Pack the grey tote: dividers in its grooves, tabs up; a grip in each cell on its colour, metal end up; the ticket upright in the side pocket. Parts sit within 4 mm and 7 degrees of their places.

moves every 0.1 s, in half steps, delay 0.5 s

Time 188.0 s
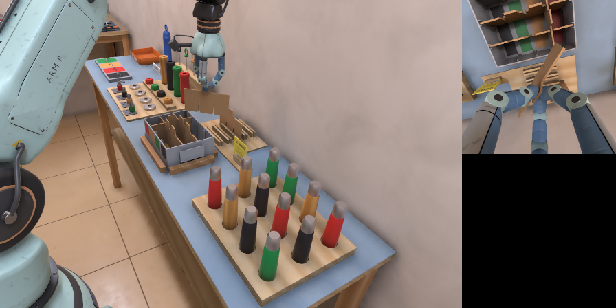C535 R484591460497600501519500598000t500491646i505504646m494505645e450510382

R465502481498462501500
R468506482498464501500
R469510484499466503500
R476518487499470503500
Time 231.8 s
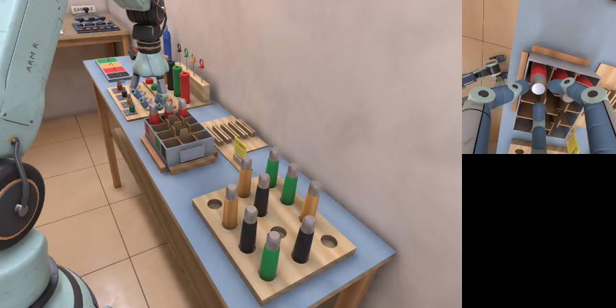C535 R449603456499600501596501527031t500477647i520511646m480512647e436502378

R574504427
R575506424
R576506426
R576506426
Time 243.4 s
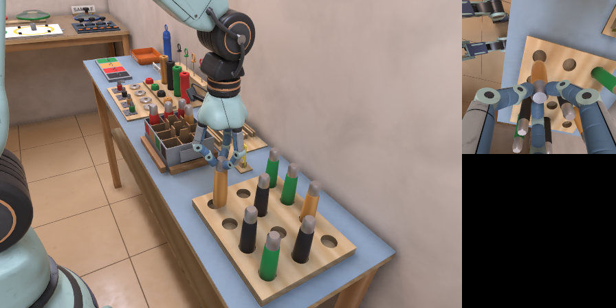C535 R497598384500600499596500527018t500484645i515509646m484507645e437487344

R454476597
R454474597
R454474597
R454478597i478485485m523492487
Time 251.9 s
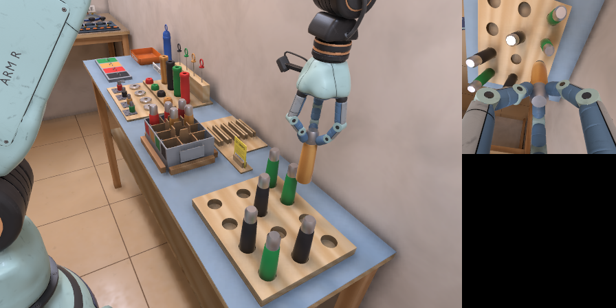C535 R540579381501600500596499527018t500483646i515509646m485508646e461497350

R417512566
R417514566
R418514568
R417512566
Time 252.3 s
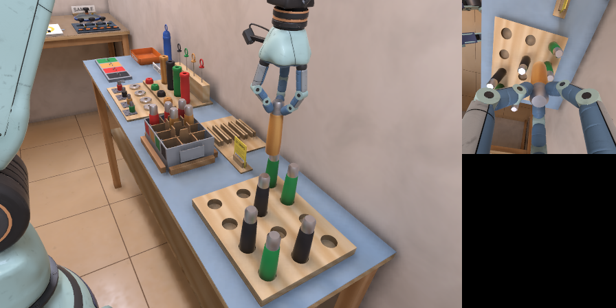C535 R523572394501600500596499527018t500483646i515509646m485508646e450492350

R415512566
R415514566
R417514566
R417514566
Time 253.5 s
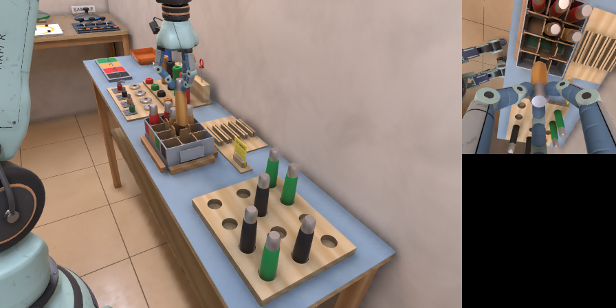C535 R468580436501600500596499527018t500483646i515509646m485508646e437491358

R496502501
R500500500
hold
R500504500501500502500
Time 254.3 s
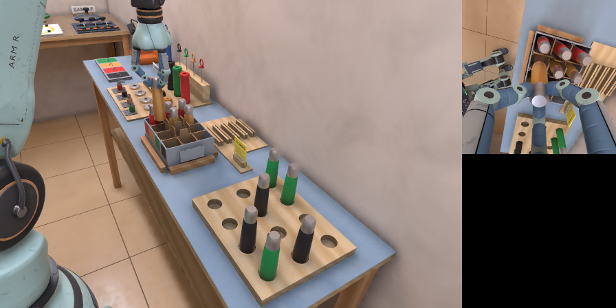C535 R453585448500600500596499527018t500483646i515509646m486508646e435495367

R500580500
R500562500
R500538500
R500520500t500513493i482489489m518491490
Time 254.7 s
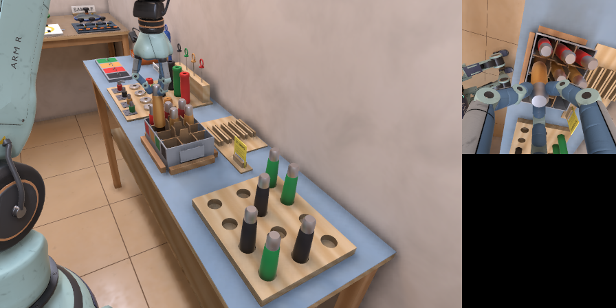C535 R453592448498600501596501527018t500483646i515509646m486508646e436496368

Rt500505498i494496497m506497497
Rt500499500i501500500m499500500
Rt500497500i502502500m497502500
R500500500t500496500i503502500m497502500
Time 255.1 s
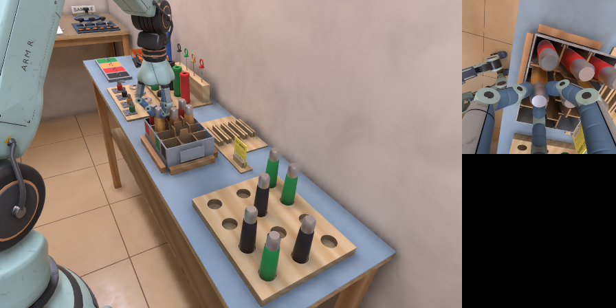C535 R453608448498600501596502527018t500483646i515509646m486508646e437500374

hold
Rm498501500
Rt500499500i501501500m498501500
Rt500499500i501501500
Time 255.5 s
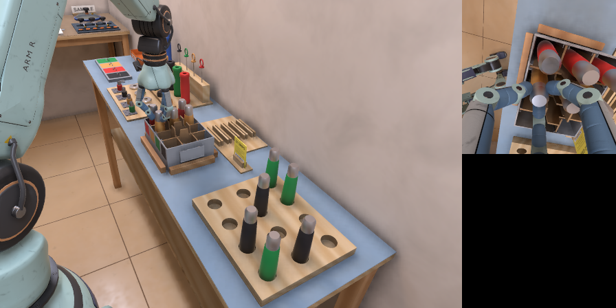C535 R453609448498600501596501527021t500481646i517509647m484509646e438500375

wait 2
Rt500499500
hold
R500498500m499500500
R502484499
R505468496
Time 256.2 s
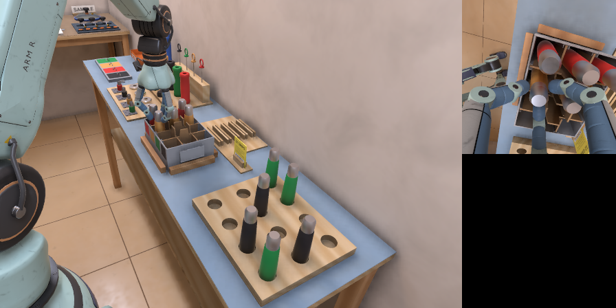C535 R453609448498600501596501527030t500477646i520512647m480511646e438500375

R524454485
R547446472
R571456460499500498500
R583472453
R588486449
R587496447
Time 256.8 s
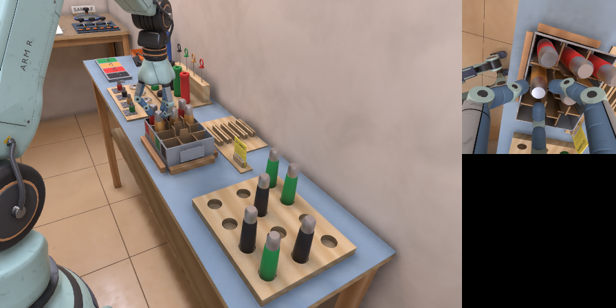C535 R454605447498600501596501527031t500476646i520512647m480511646e437499373

R590500449
R590502449
R590504449
R590506449
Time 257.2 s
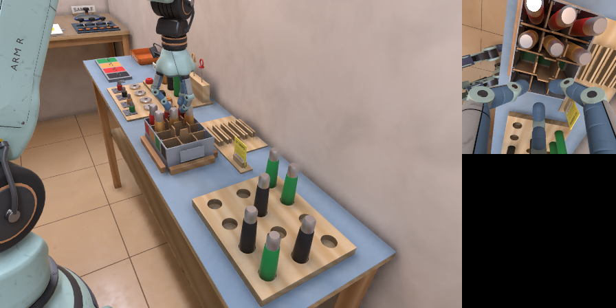C535 R469596439499600501596501527031t500476646i520512647m480511646e440496366

R592506448
R590506449
R590506449499500496500
R590508449
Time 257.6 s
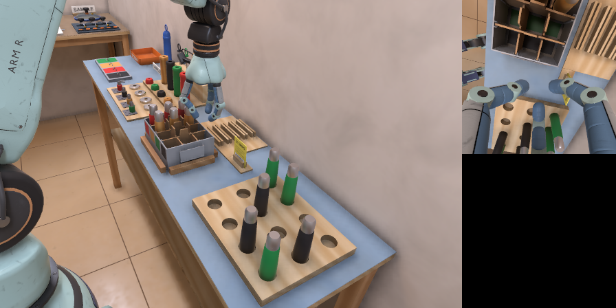C535 R489597428499600501596501527031t500476646i520512647m480511646e445495363

R586508450
R579510455
R558512466
R536512481
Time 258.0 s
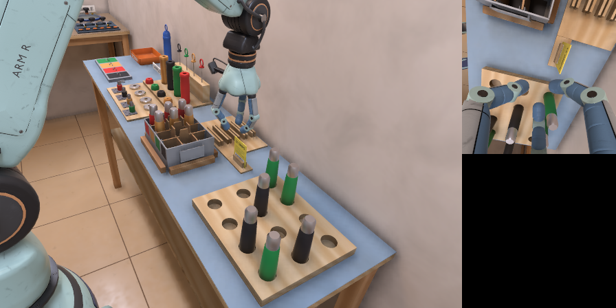C535 R509598417499600501596501527031t500476646i520512647m480511646e452497361

R514508493
hold
hold
hold
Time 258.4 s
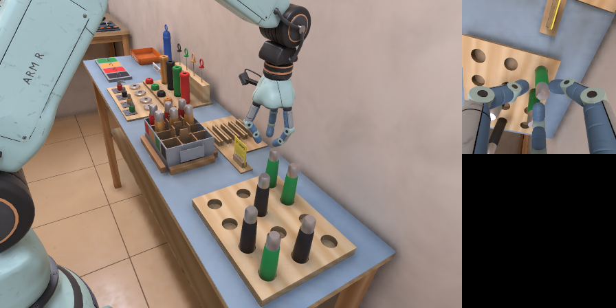C535 R527600407500600501596500527031t500476646i520512647m480511646e460501361

R500520500
R500538500t500504500i496497500m504498500
R500536500
R500526500t500504500i496497500
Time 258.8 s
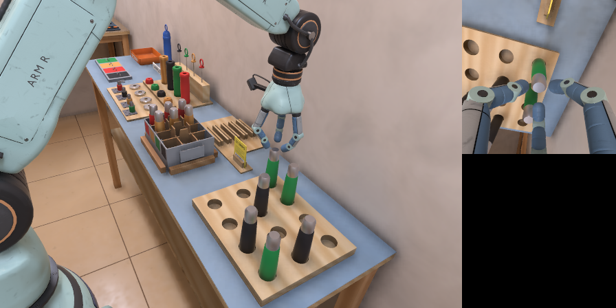C535 R530601405500600500596500527031t500476646i520512647m480511646e463503361

R500514500t500504500i495497500m504498500
Rt500504500
Rt500502499i496498498m503498499
Rt500509495i487493492m512493493
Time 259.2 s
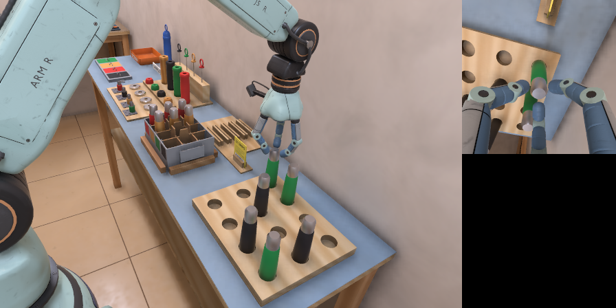C535 R530606405500600500596500527027t500478646i519511647m481511646e464504362

Rt500516492i479488486m521488487
Rt500518490i477487484m523487485
R500498500i478487485m522488486
R500486500t500517491
R499468503
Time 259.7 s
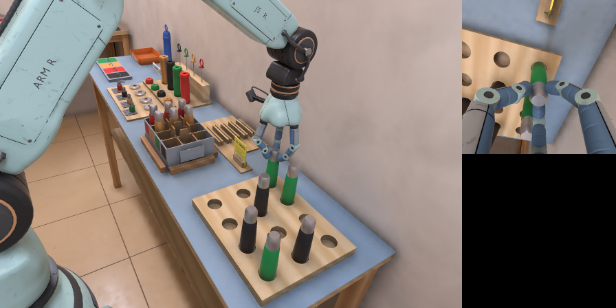C535 R530609405500600500596500527021t500481647i516509647m483509647e465505363

R487446511m522488486
R474432522
R457432539
R440442553
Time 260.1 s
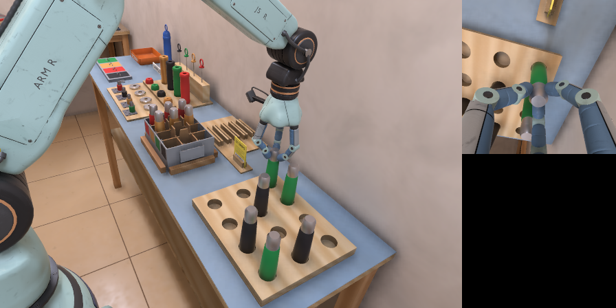C535 R530609405500600500596500527018t500483645i514508646m485508646e465505363

R432458560
R429466562
R427474564
R429478564
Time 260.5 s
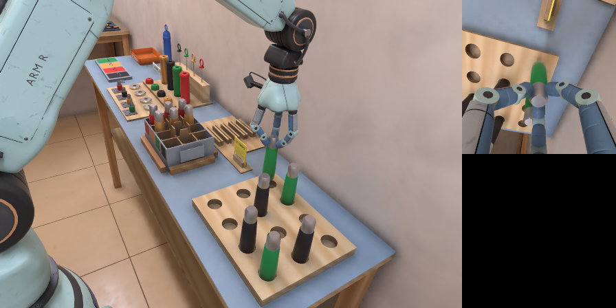C535 R527599408500600500596500527018t500483645i514508646m485508646e461502361

R427480564
R427482564
R426484565
R426486565
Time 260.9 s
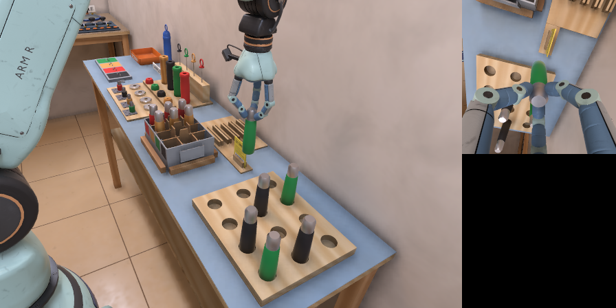C535 R513588420501600500596499527018t500483645i514508646m485508646e453498362

R429492564
R435500557
R455510540
R476518521
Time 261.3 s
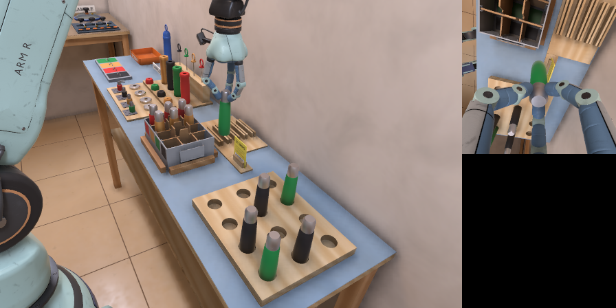C535 R497584433501600500596499527018t500483645i514508646m485508646e448497365

R493512509
hold
hold
hold
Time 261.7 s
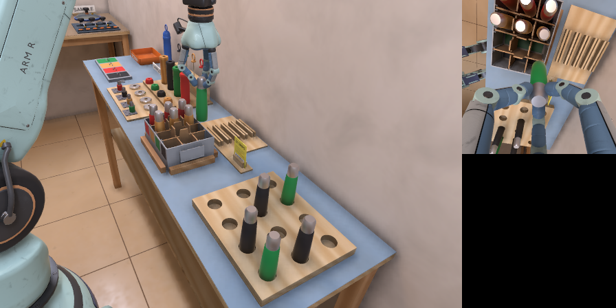C535 R481582447501600500596499527018t500483645i514508646m485508646e444499370

R500524500i479486486m523489486
R499552503
R499576503
R500586500
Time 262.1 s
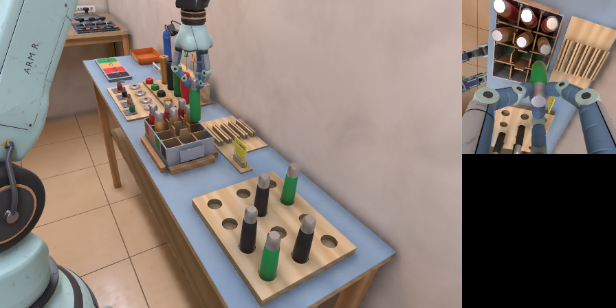C535 R478585450500600500596500527018t500483645i514508646m485508646e444500372

R499580498
R499562498
R500540500
R500520500t500513494i483490490m517491490
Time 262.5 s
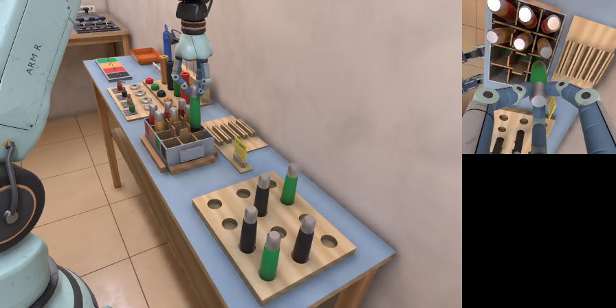C535 R478592450500600500596500527018t500483645i515508646m485509646e444501373

R500508500t500504498i494496497m506497497
Rt500499500i501500500m499500500
Rt500497500i502501500m497502500
Rt500496500i503502500m497502500
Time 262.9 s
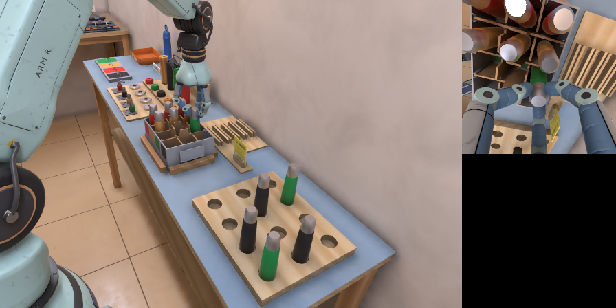C535 R478608450500600500596500527018t500483645i515508646m485509646e446505378

hold
Rt500499500
Rt500499500i503502500m498501500
hold
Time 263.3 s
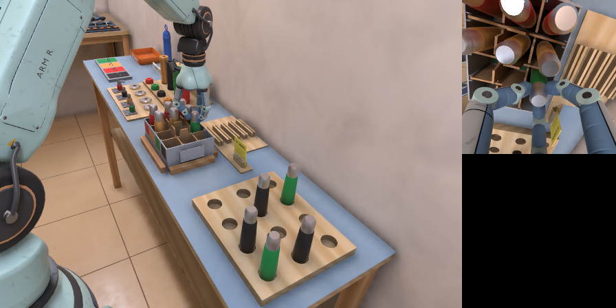C535 R478609450500600501596500527021t500481646i516509646m484509646e447506379

Rt500498501m498501501
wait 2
R500484500i499500500
R503468497t500501500
R519454481
R538446463
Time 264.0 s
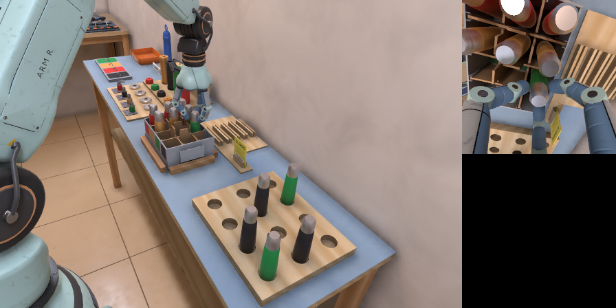C535 R478609450500600500596500527031t500477646i521512646m480512646e447506379

R554454444
R564472435498500501500
R571486430
R571494430
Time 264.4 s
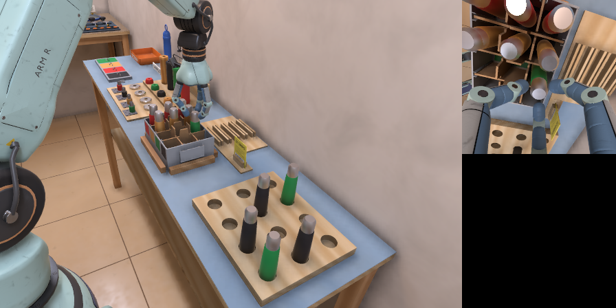C535 R478605449500600500596500527031t500476647i520512646m479512647e446505378

R572498428
R571502426
R572504428
R569506431
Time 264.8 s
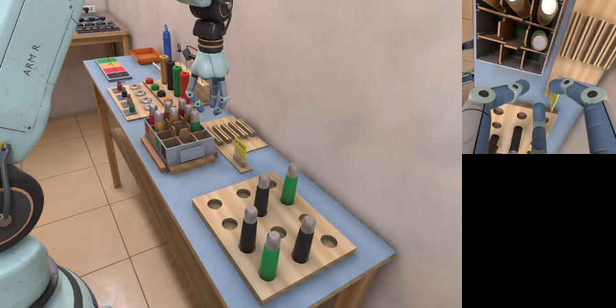C535 R491597437500600500596500527031t500477647i520512646m479512647e448500370

R571506430
R570506428
R570508428
R571508430
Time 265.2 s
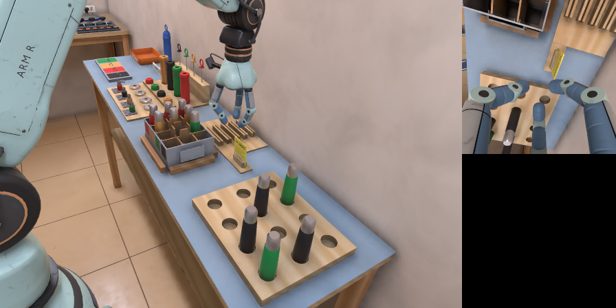C535 R507597421500600500596500527031t500477647i520512646m479512647e452498364

R567508433
R562510437
R545510454
R526512472
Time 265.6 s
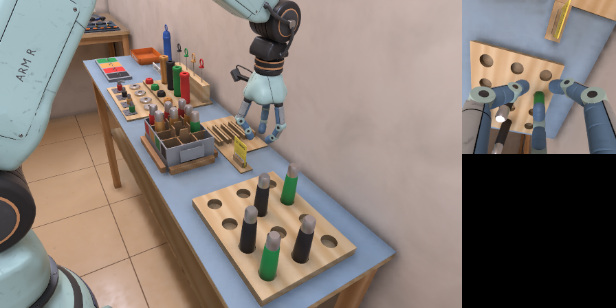C535 R522598406500600500596500527031t500477647i520512646m479512647e457499360

R511508490
hold
hold
hold
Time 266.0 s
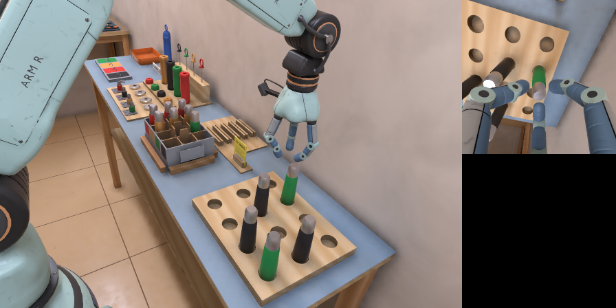C535 R537600392500600500596500527031t500477647i520512646m479512647e464502357

R500520500
R500538500t500505500i496498500m505497500
R500538500
R500526500t500505500i496498500m505497500
Rt500505500i496498500m505497500
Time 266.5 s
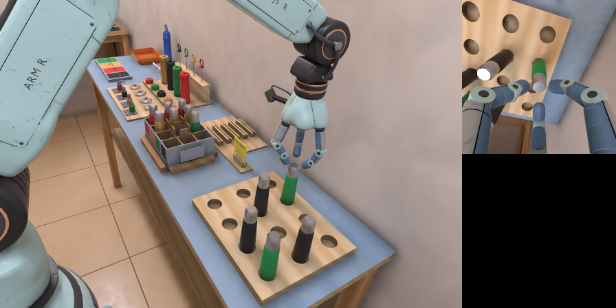C535 R539601390500600500596500527031t500477647i520512646m479512647e467503356

R500504500t500503499i497498499m504497498
R500502500t500510495i488492493m513492492
Rt500516491i479488487m521488486
Rt500518490i477487485m523487485
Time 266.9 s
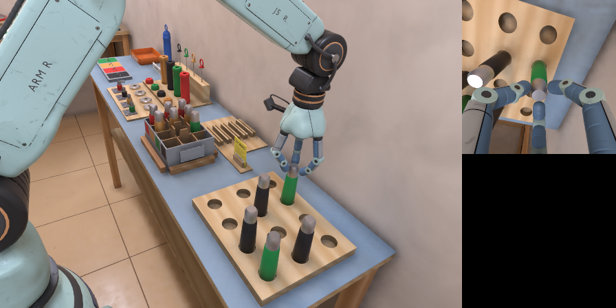C535 R539607390500600500596500527024t500480647i518510646m482510647e468504357

hold
R500498500
R500484500
R495470504
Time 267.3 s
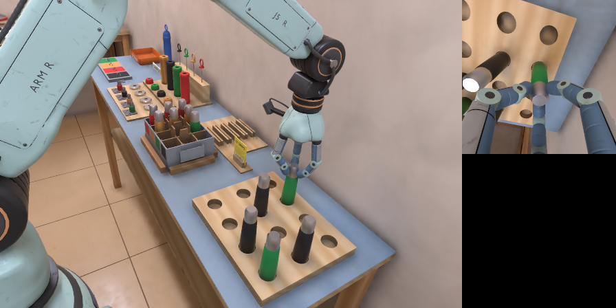C535 R539609390500600500596500527020t500483647i516509646m485509647e469505357

R473462520
R447460542
R429464557
R424470559
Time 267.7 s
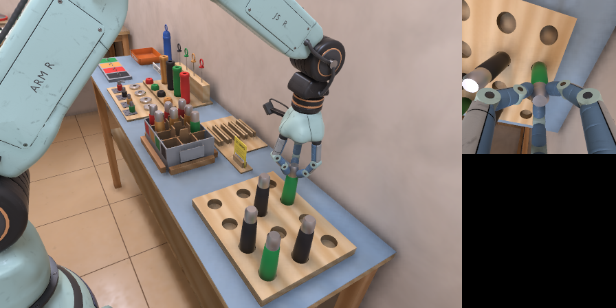C535 R539608390500600500596500527018t500484646i515509646m485508646e469505357

R420472563
R419474563
R419476563
R420478563
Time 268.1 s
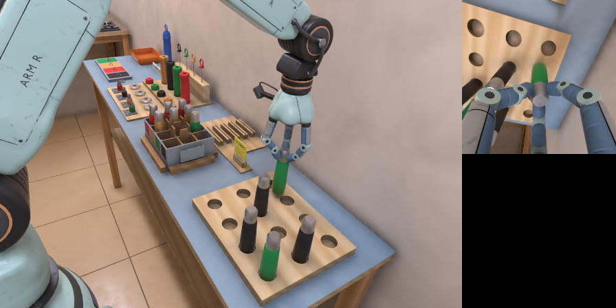C535 R531600396500600500596500527018t500484646i515509646m485508646e463501357

R423478564
R421478564
R422478562
R420478563
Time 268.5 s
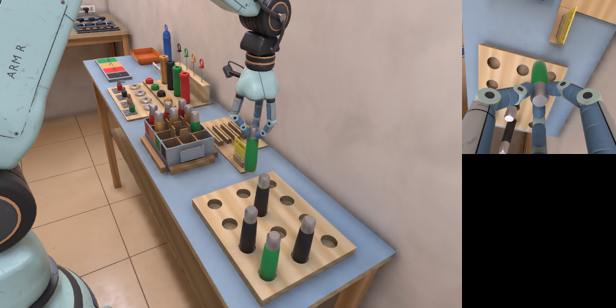C535 R514595409501600499596500527018t500484646i515509646m485508646e453497358

R422480562
R420480563
R424482561
R427486558
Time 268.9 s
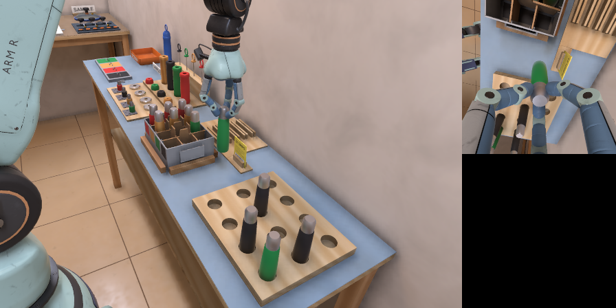C535 R496590423501600499596500527018t500484646i515509646m485508646e446494359

R449494542
R468500524
R486502509i478486485m523489486
hold
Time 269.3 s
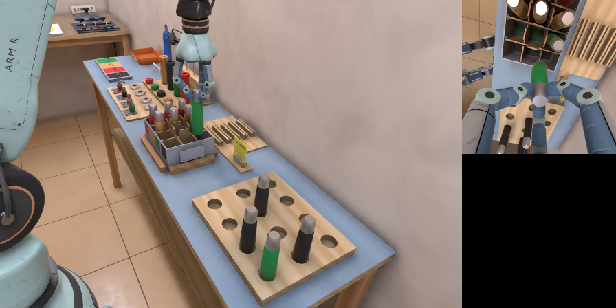C535 R479585436501600500596499527018t500484646i515509646m485508646e442494362

R500500500
hold
R500504500
R499524498
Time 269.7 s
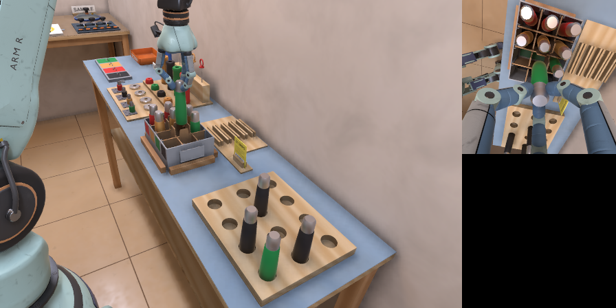C535 R468584444500600500596500527018t500484646i515509646m485508646e439495366

R499548498
R500574500
R500588500
R500582500
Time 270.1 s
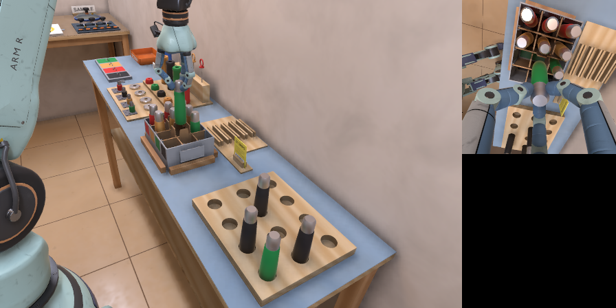C535 R468584444500600500596500527018t500484646i516509646m486509646e439495366

R500562500502500499500
R500538500
R499520498t500513494i482490490m517491491
R500508500t500504498i494496497m506497497
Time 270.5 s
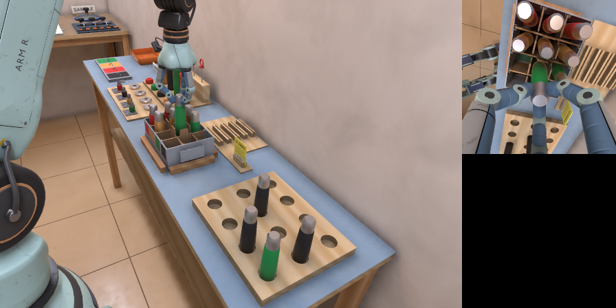C535 R468597444500600500596500527018t500484646i516509646m486509646e440497369

Rt500499500i501500500m499500500
Rt500497500i503501500m497502500
Rt500496500i503502500m497502500
hold
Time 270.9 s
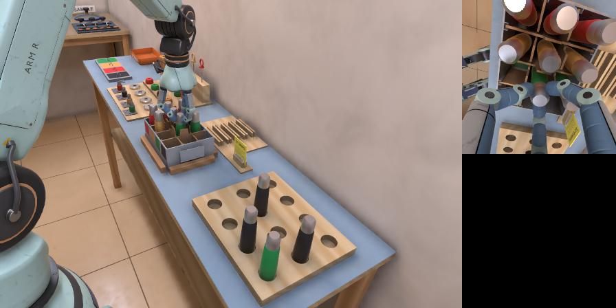C535 R468609444500600500596500527018t500484646i516509646m486509646e442500373

Ri501501500m498501500
Rt500498500m498501500
Ri501500500
hold
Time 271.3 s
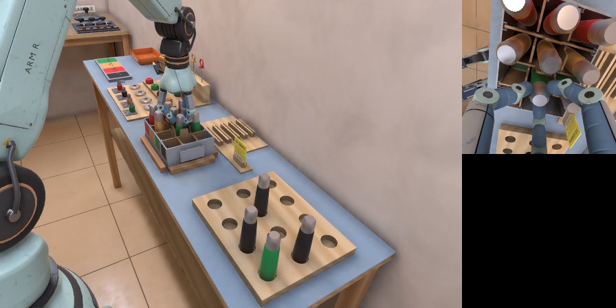C535 R468609444500600500596500527023t500481646i518510646m483510646e442501374

Rm499500500
Rt500499500i500501500
hold
R500496500
R499482498
R502468493
R515452471
R529442445
